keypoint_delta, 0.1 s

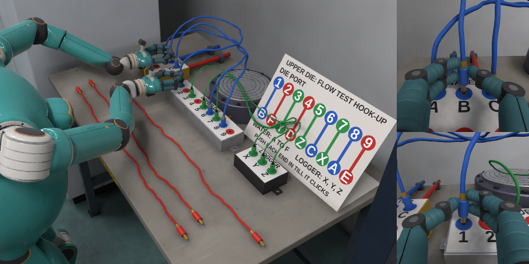R -75 874 1370, 84 5 55, 55 -1 -84, 8, tips 0 -13 144, 12 11 146, -12 13 146. L -119 873 1545, 85 5 53, 53 7 -85, 8, tips 0 14 144, 12 -10 146, -12 -12 146. Base. Camera 1830, 0 64 77, 100 0 0

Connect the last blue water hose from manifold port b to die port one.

R500506500504500493496500507t500528484i500481491m500477489 L500506500496499507504501493t500474486i500520490m500522489
